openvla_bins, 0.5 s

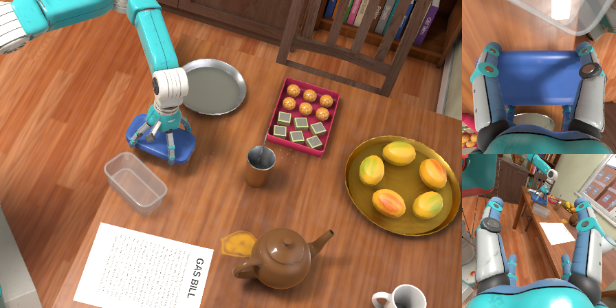R -613 193 1459, 62 -44 65, 60 80 -4, 126, tips 0 -73 123, 72 0 123, 0 72 123, -72 0 123. L -177 -42 1935, -18 55 81, -90 24 -36, 126, tips 0 75 122, 74 0 122, 0 -74 122, -74 0 122. Camera 1634, 13 -58 -81

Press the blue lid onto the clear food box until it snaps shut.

128 128 128 128 128 128 255 128 128 128 128 128 128 128 128 128 128 128 128 103 163 64 118 160 165 244 128 128 128 128 128 128 128 128 128 128 128 128
